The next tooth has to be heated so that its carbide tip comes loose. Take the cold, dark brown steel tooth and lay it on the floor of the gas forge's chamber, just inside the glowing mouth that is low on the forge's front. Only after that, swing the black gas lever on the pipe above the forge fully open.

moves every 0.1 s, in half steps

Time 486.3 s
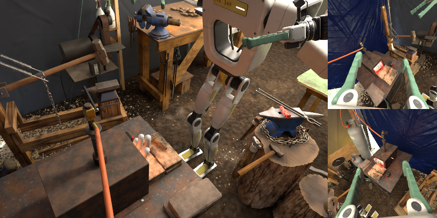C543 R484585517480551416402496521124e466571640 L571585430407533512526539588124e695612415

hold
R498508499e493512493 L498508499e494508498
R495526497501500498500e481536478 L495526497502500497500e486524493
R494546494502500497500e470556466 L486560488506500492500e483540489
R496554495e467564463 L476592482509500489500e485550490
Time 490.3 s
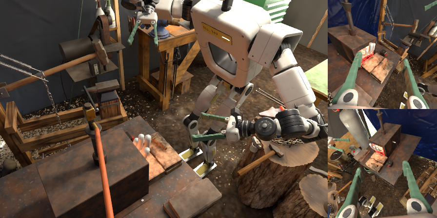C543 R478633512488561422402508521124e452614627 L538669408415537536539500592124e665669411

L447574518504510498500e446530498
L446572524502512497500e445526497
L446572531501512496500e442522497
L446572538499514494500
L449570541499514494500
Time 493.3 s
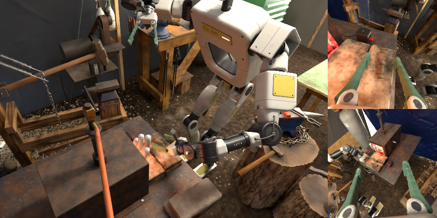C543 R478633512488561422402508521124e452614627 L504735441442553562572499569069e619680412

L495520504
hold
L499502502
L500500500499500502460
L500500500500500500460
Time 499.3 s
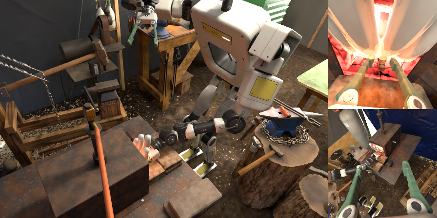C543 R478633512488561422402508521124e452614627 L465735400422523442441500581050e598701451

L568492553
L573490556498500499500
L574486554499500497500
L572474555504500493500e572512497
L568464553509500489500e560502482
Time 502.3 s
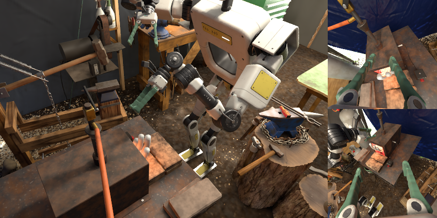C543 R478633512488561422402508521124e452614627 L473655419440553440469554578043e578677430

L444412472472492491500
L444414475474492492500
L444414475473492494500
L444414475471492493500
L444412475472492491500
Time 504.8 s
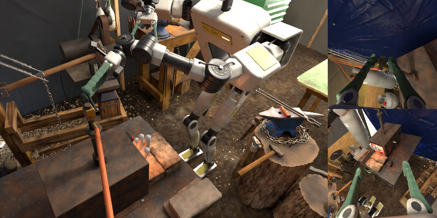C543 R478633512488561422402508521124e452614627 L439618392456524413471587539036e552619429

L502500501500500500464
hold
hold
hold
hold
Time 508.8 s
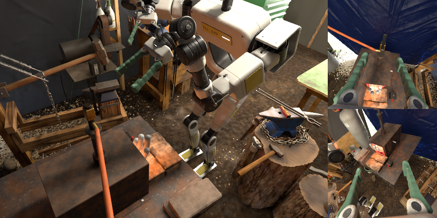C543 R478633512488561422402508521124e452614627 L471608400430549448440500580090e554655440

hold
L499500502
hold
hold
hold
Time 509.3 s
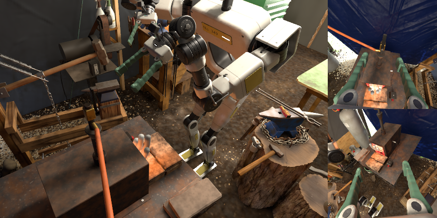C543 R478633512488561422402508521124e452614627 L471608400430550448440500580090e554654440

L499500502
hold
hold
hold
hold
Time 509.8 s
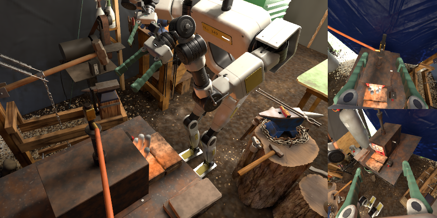C543 R478633512488561422402508521124e452614627 L471608400430550448440500580090e553654440

hold
hold
hold
hold
hold
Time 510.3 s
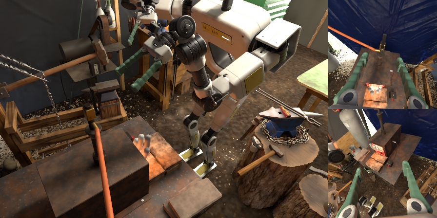C543 R478633512488561422402508521124e452614627 L471608400430550448440500580090e554654440

hold
hold
hold
hold
hold
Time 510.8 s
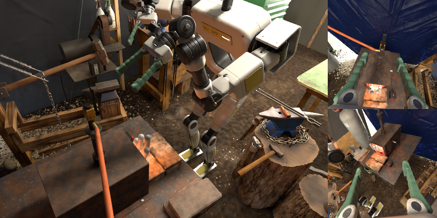C543 R478633512488561422402508521124e452614627 L471608400430550448440500580090e554654440

done
